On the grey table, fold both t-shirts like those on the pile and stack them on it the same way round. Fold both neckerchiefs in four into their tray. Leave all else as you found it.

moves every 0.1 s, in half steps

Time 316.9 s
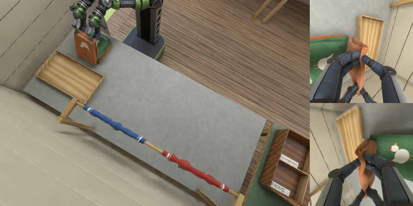C576 R381734432467576444542564564001t500493645i512511646m488511646e425722557 L406734418467576445458436436000t500509644i512490646m488492646e509722495

R522522535491500506500 L522524535491500506500
R526532544489500506500 L525530542489500506500
R528536548487500508500 L528536548487500508500
R529540550487500508500 L529538550487500508500
R531542550487500508500 L531542550487500508500
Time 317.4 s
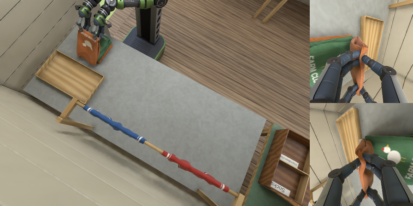C576 R385739440464571439539571559000t500493645i512511646m488511646e427721569 L410740426464571439461429441000t500509644i512491646m488492646e518722499

R529546550487500508500 L531544550487500508500
R530546548485500509500 L531546550487498508500
R528548548485498509500 L528548548485498509500
R530548546486498511500 L526548546486498511500
R528548546488498510500 L528548546486498511500
